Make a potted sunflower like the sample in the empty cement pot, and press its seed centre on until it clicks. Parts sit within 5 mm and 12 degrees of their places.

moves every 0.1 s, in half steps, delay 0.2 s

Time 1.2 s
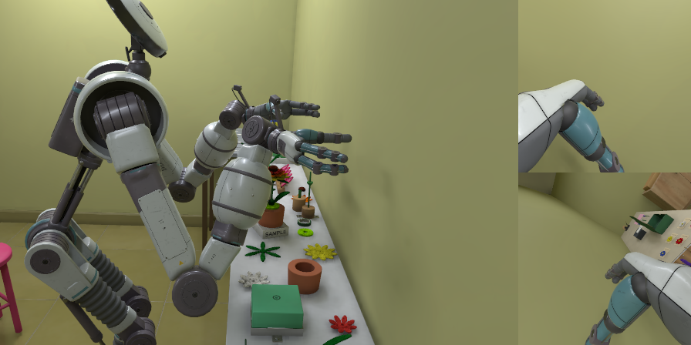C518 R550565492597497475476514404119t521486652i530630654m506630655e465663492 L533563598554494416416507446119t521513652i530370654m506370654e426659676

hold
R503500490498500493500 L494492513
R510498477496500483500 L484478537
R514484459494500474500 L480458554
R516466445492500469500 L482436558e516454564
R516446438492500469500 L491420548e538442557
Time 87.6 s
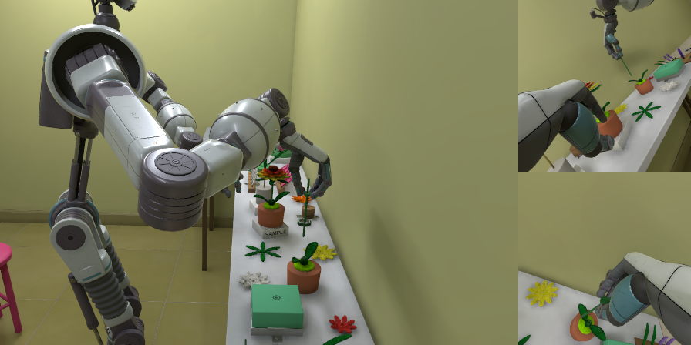C518 R537606527500600501598500481014t522538654i534571655m509575656e464569428 L482639616546584470430555545016t521467653i523417655m509446593e381568736

R508512481498508499500
R502506494
hold
hold
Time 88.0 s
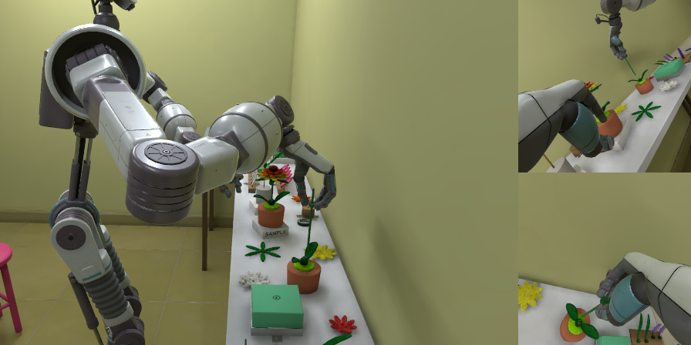C518 R540609520500600501596500471014t522538654i534571655m509575656e461564424 L482639617546584470430555545016t521467653i523417655m509446593e381568736

R492512503496500499500
R486524504493500499500
R487528502494500500500
R493520502
R497512500m499494497
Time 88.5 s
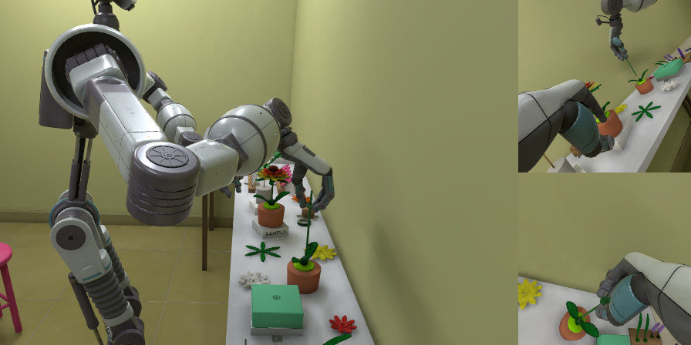C518 R538611520500600498596499471014t522538654i534571655m509575656e461566425 L482639616546584470430555545016t521467653i523417655m509446593e381568736

R500504500
hold
hold
R500502500
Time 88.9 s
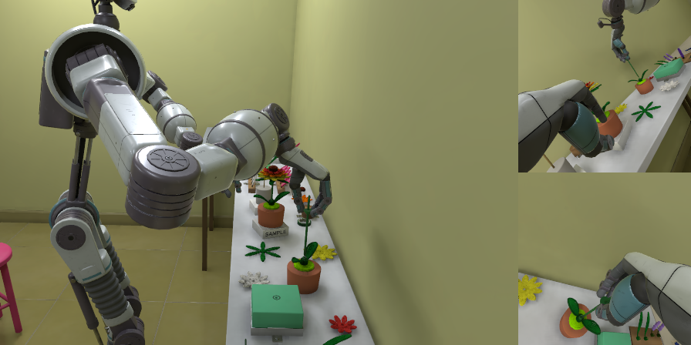C518 R537614520500600497596499471014t522538654i534571655m509575655e461567425 L482639616546584470430555545016t521467653i523417655m509446593e381568736

R502506501
R502510501
R500510500
R500510500
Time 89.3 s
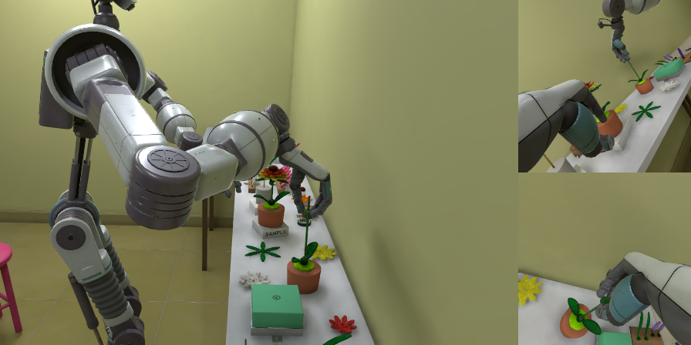C518 R538615520500600497596499471014t522538654i534571655m508575655e461568425 L482639617546584470430555545016t521467653i523417655m509446593e381568736

R500510500
R500512500
R500512500498500499500
R500512500
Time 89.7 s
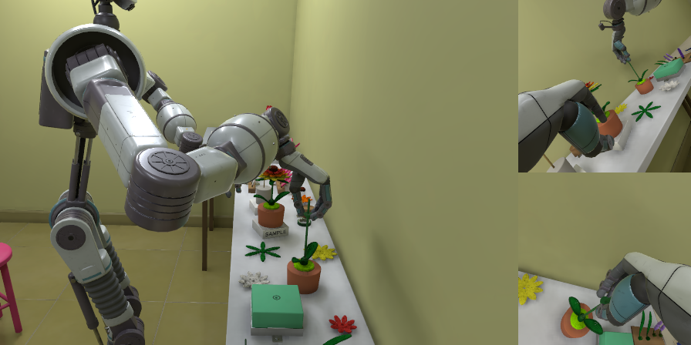C518 R538617520500600497596499471014t522538654i534571655m508575655e460568425 L482639617546584470430555545016t521467653i523417655m509446593e381568736

R500510500
R500510500
R500512500
R500512500
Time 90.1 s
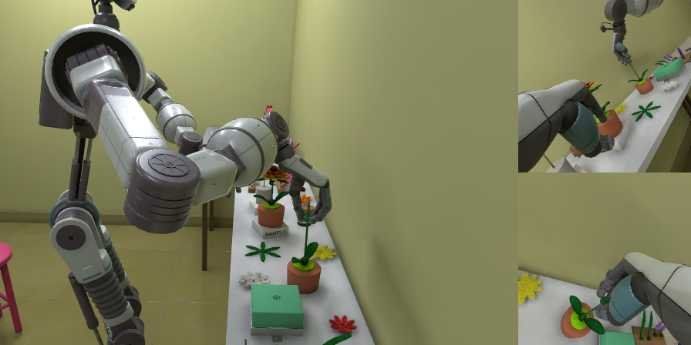C518 R538619520500600496596498471014t522538654i534571655m508575655e460569426 L482639617546584470430555545016t521467653i523417655m509446593e381568736

R500512500
R500512500
R500512500
R500510500
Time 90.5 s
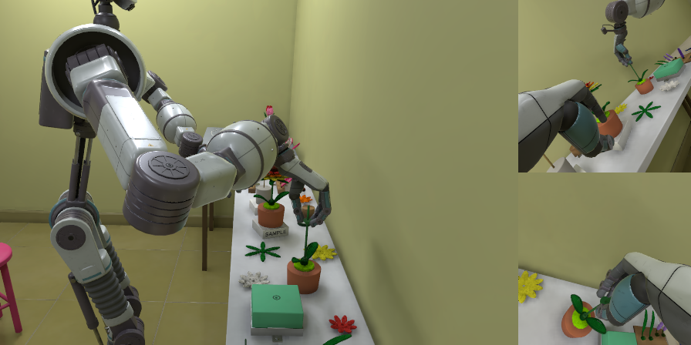C518 R538622520500600496596499471014t522538654i534571655m508575655e460570426 L482639617546584470430555545016t521467653i523417655m509446593e381568736

R500510500
R500512500
R500512500
R500510500
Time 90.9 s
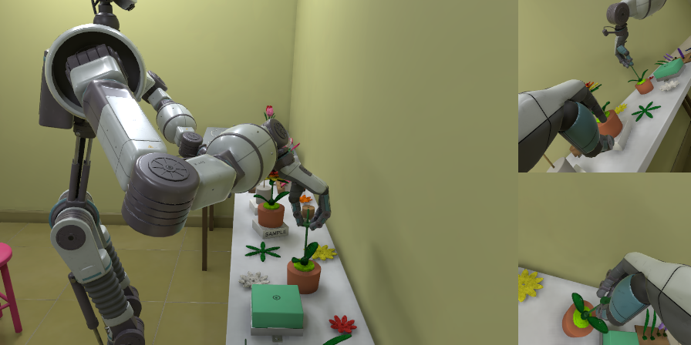C518 R537624520500600496596499471014t522538654i534571655m508575655e459571426 L482639617546584470430555545016t521467653i523417655m509446593e381568736

R500510500
R500510500
R500512500
R500512500
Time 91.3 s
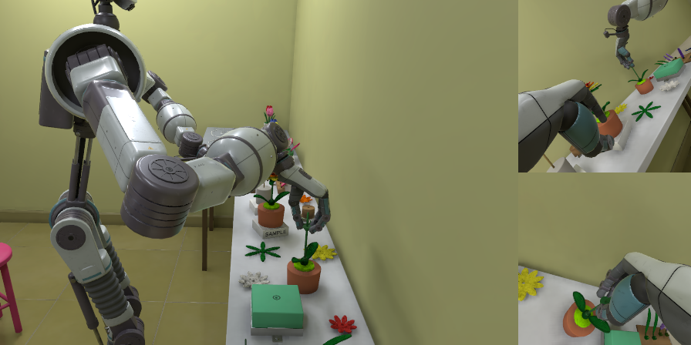C518 R537627520500600496596499471014t522538654i534571655m508575655e459572426 L482639617546584470430555545016t521467653i523417655m509446593e381568736

R500512500
R500510500
R500512500
R501510498
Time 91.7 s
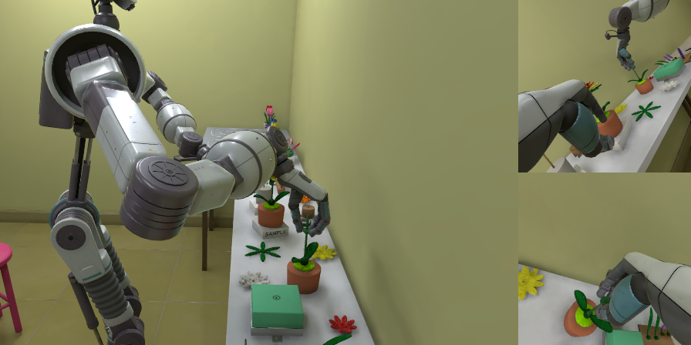C518 R538629520500600496596499471014t522538654i534571655m508575655e459573426 L482639617546584470430555545016t521467653i523417655m509446593e381568736

hold
hold
hold
Rt499506499i500501500m500495498
Rt498494502i500514503m499487490
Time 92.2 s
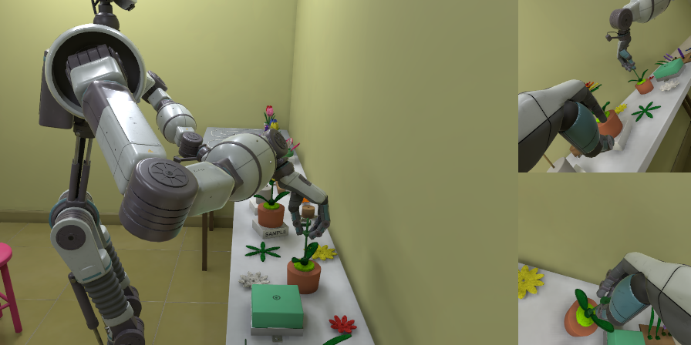C518 R538631520500600496596499471014t522538654i534571655m508575655e458574426 L482639617546584470430555545016t521467653i523417655m509446593e381568736

Rt499473503i496535504m499480472
Rt498461501i492545501m499479451
Rt501457496i489541495m501493457
Rt501471495i492525494m501500468
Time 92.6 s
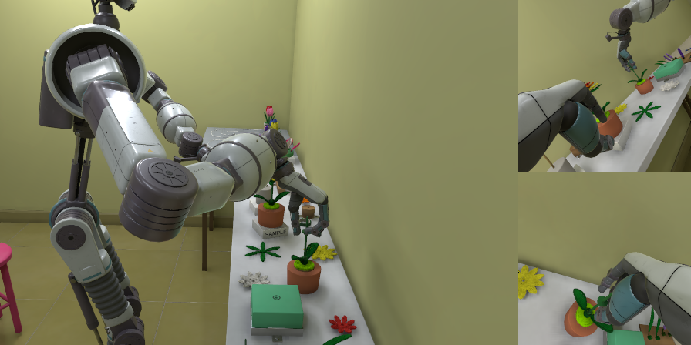C518 R538631520500600496596498471032t520523657i532595659m507558635e458574426 L482639617546584470430555545016t521467653i523417655m509446593e381568736

Ri495513495m501502485
Rm500500493
hold
Rm500500499
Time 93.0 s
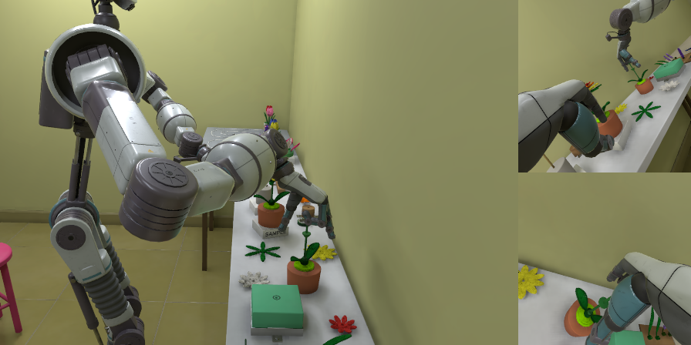C518 R538631520500600496596498471082t521488652i522625654m508555594e458574426 L482639617546584470430555545016t521467653i523417655m509446593e381568736

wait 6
R500472500t500503501i499496500
R500444500t500506501i499493500
R500430500t500509501i499491500
R496438505t500511501i500493499e513476498
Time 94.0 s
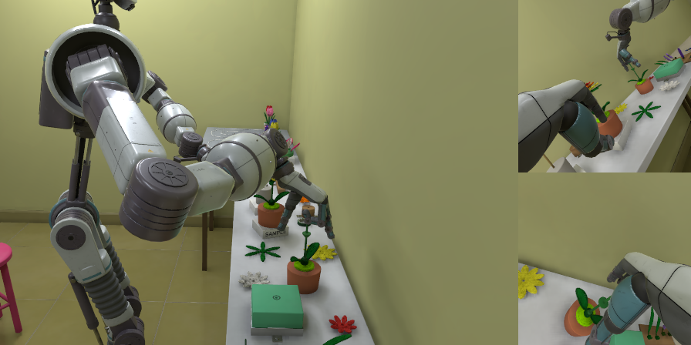C518 R538629520500600496596499471081t521487652i522622655m508555593e459573426 L482639616546584470430555545016t521467653i523417655m509446593e381568736

R486470522501496498500t500511500i500493499
R476506543501490496500t500511500i500492500
R471536552502490494500t500510500i500491496
R473544553502492494500t500509499i501490490
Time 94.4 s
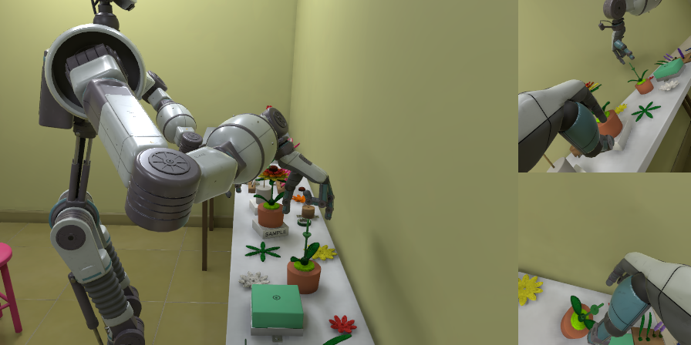C518 R537617522502600497596498472063t521500654i521611655m508555593e461569426 L482639617546584470430555545016t521467653i523417655m509446593e381568736

R471548552502494494500t500510494i502490485
R473550550501494496500t501510487i503491484
R474550549501494496500t502510483i501496492
R474550549501494496500t502505489i501497495
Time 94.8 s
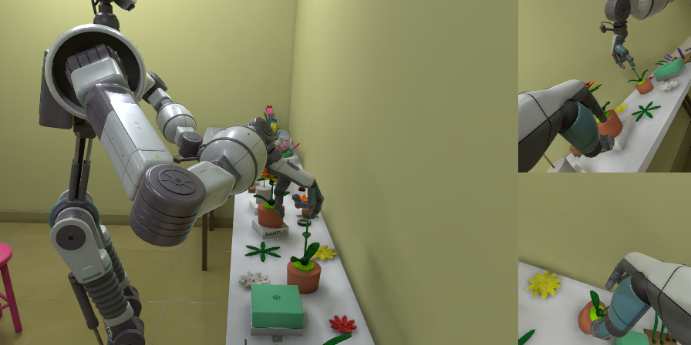C518 R532624532505600498597494478046t521510653i522599648m508555593e461579431 L482639616546584470430555545016t521467653i523417655m509446593e381568736

R472552548501492498500t501505492
R474554546500492500500t500502499i500498499m500500499e498542527
R475554544502492501500t500501499i500500499m500499500e499538526
R474554543500492503500t500499501e498538527
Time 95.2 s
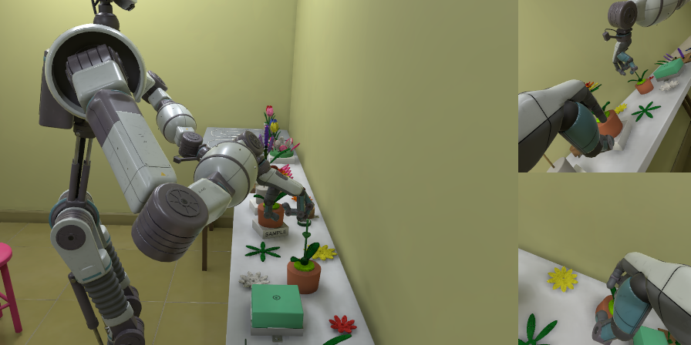C518 R525636544508600499598492483030t524522636i525592635m508555593e461591437 L482639617546584470430555545016t521467653i523417655m509446593e381568736

R471556541500490506500t500502500i500498499m500500499
R472556539500490506500t500500498i500500501m500501500
R472560536501490508500t500501499
R471560533501490508500t501501498m500500501
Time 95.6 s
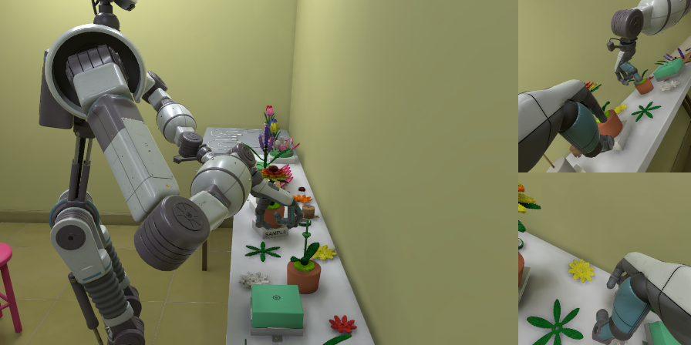C518 R520647553506600499599494489028t524523636i525591634m508554593e461599443 L482639617546584470430555545016t521467653i523417655m509446593e381568736

R473558535500492506500t500501499
R473558532500494503500e492528522
R478546529502494501500
R482534521502496501500
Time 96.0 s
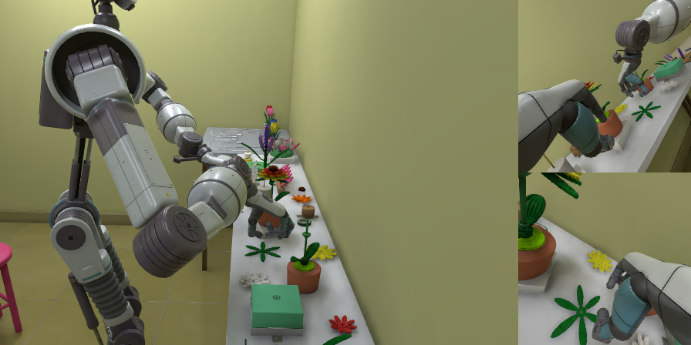C518 R513660560501600499600499496027t524525634i525591635m508555593e458606449 L482639616546584470430555545016t521467653i523417655m509446593e381568736

R490520512
hold
R500500500
hold
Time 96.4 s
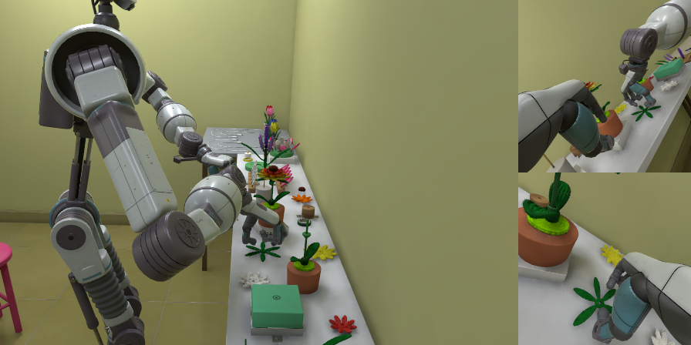C518 R509668565500600500600500499027t524525634i525591635m508554593e457610452 L482639617546584470430555545016t521467653i523417655m509446593e381568736

R500500500500498500500
R500504500
R500508500
R499512502
R499510502
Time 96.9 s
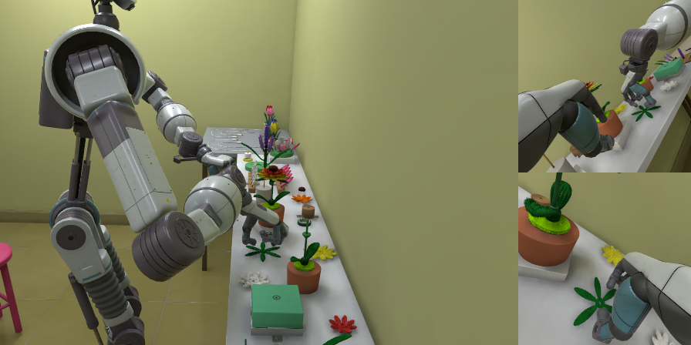C518 R510668565500600500600500500027t524525634i525591635m508554593e457610452 L482639617546584470430555545016t521467653i523417655m509446593e381568736

R499510502
R500510500
R500510500
R500510500
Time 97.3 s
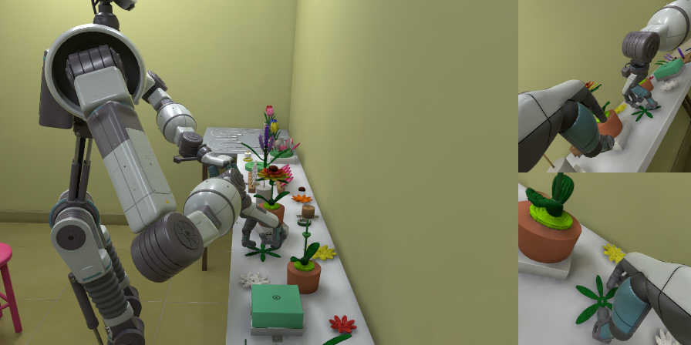C518 R509671566500600500600500500027t524525634i525591635m508554593e456611452 L482639617546584470430555545016t521467653i523417655m509446593e381568736

R500510500
R500510500
R502508501
R500508500
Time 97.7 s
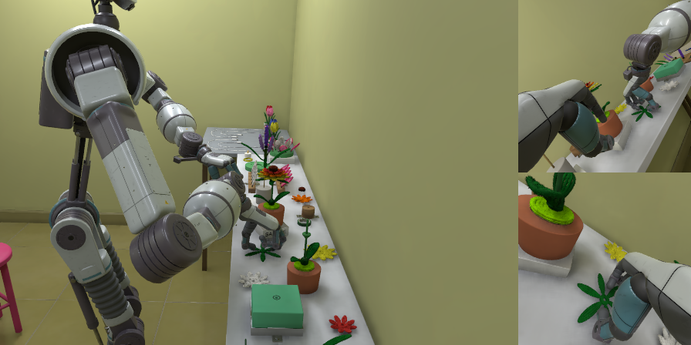C518 R509673565500600500600500500027t524525634i525591635m508554593e456612452 L482639616546584470430555545016t521467653i523417655m509446593e381568736

R500510500
R500500500
hold
Ri500501500
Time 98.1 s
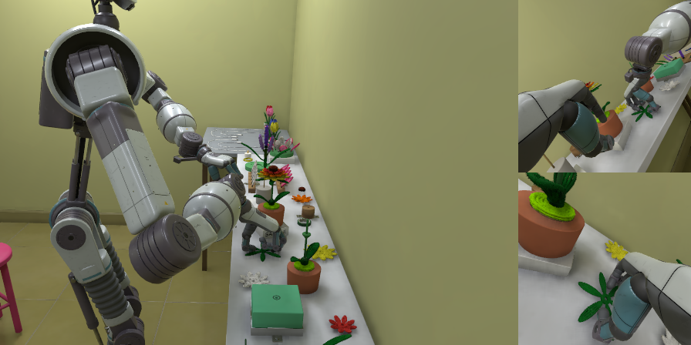C518 R509674566500600500600500500027t524525634i525591635m508554593e455612452 L482639617546584470430555545016t521467653i523417655m509446593e381568736

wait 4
Rt500502500i500498500
Rt500506500i500495500
Rt500509500i501492500
Rt500511499i501490500
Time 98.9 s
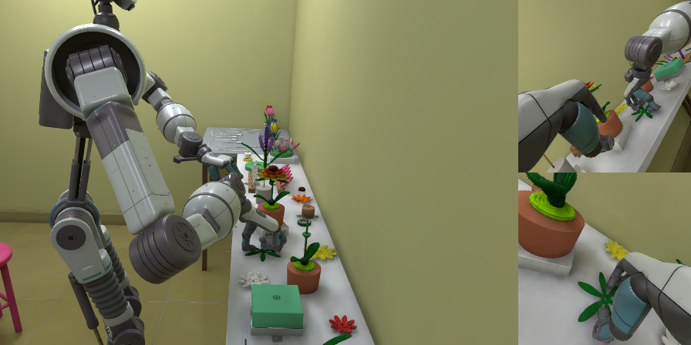C518 R509674566500600500600500500027t524525634i525592635m508554593e455612452 L482639617546584470430555545016t521467653i523417655m509446593e381568736

Ri501489500
Rt501507499i502488500
Rt501508499i502487499
Rt501510498i501490498
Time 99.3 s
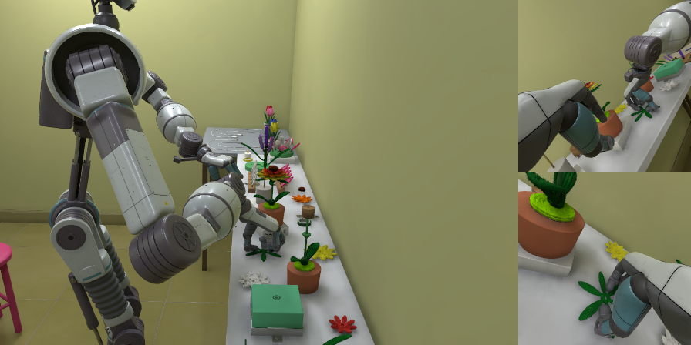C518 R509674566500600500600500500017t523532634i525585636m508554593e455612452 L482639617546584470430555545016t521467653i523417655m509446593e381568736

Rt501510498i501493498
Rt501511498i501492498
R498504499t501511498
Rt501511498
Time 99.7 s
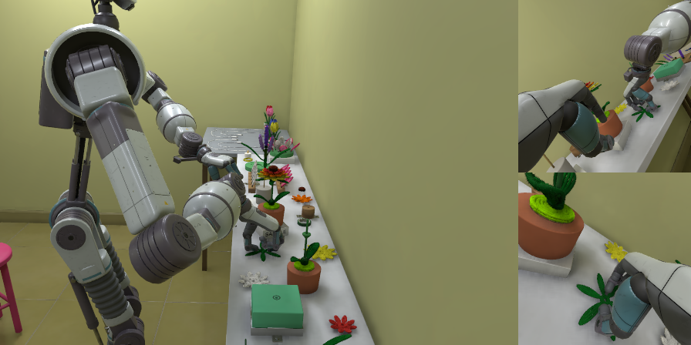C518 R509674566500600500600500500013t523533635i526581637m508554593e455612452 L482639617546584470430555545016t521467653i523417655m509446593e381568736

Rt501511497
hold
hold
hold
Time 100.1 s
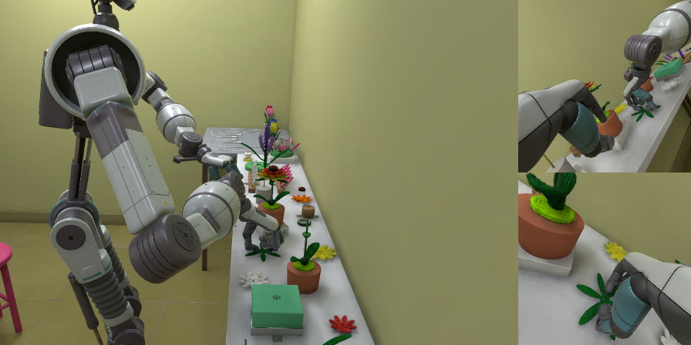C518 R509673566500600500600500500012t523535637i526581638m508554593e455612452 L482639617546584470430555545016t521467653i523417655m509446593e381568736

Ri501490497
hold
Rt501501497
Rt501500497i501493497
Rt501502496m500500498
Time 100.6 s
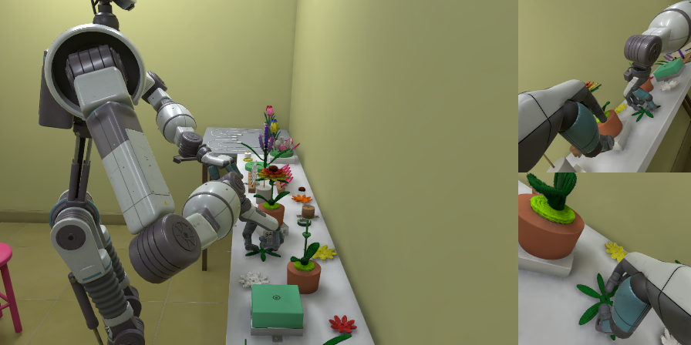C518 R509673566500600500600500500012t523535637i525581638m508554593e455612452 L482639617546584470430555545016t521467653i523417655m509446593e381568736

Rt501505497m500500497
Rm500500496
Ri501495498m500500497
hold
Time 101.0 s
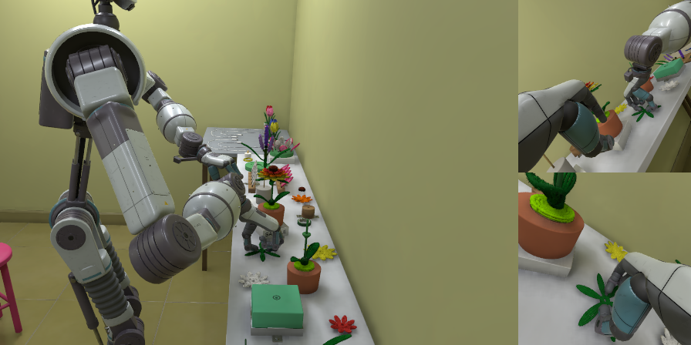C518 R509674566500600500600500500014t523532635i526579637m508554591e455612452 L482639616546584470430555545016t521467653i523417655m509446593e381568736

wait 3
R500496500
R500486500
R501466498
R505448494500504500500
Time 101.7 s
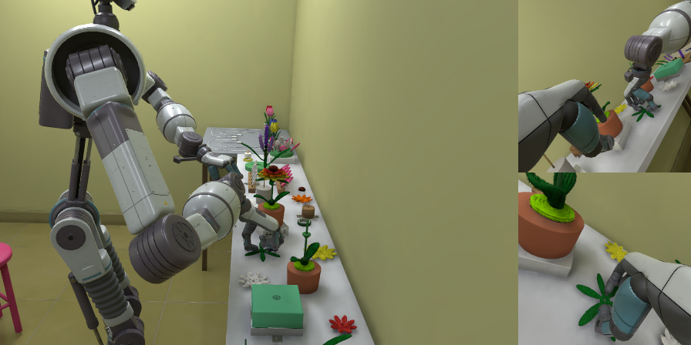C518 R509673566500600500600500500014t523533634i526580637m509554588e455612452 L482639617546584470430555545016t521467653i523417655m509446593e381568736

R514426483500508500500
R524410475500512500500e526468488
R530404468499514502500e531462485
R535406462499514502500e527462484
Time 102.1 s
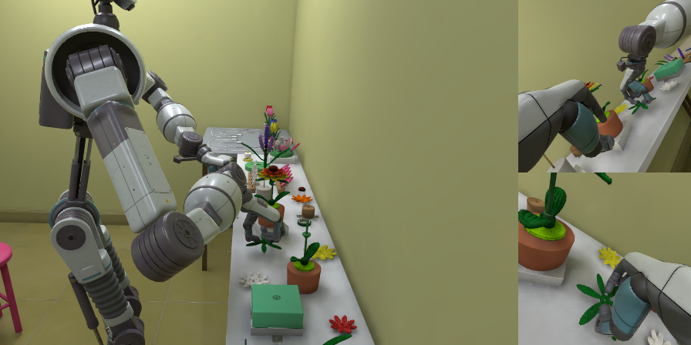C518 R511663564501600500600500497014t523533634i526580637m509554588e457610451 L482639617546584470430555545016t521467653i523417655m509446593e381568736

R535410456500516500500e523464483
R536408455500516500500e523462483
R537412450498516499500e520460483
R541412449500518497500e518458482
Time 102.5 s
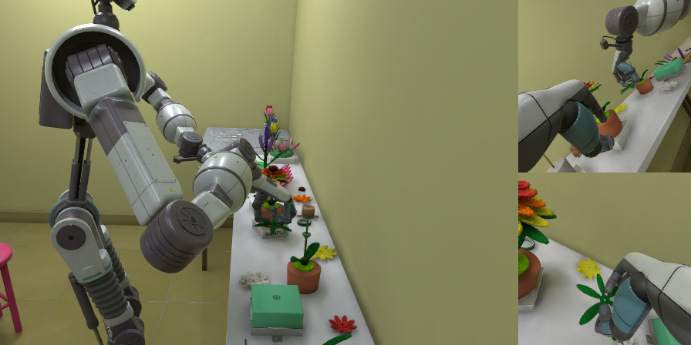C518 R518642556501600501599499486014t523533634i526580637m509554588e463601447 L482639617546584470430555545016t521467653i523417655m509446593e381568736

R541418443500520497500e514458478
R539426439501522498500e510458477
R540438426501526498500e500456469
R537458416500530500500e490456465
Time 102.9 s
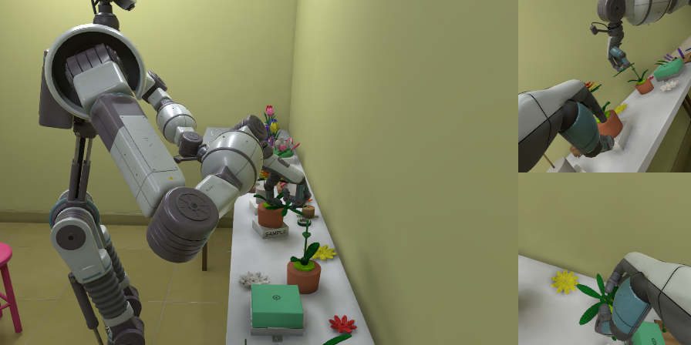C518 R526624545502600501596498473014t523533634i526580637m509554588e466592443 L482639617546584470430555545016t521467653i523417655m509446593e381568736

R532488414499530502500
R528510418497528503500
R521526436498522506500
R516520456499516504500
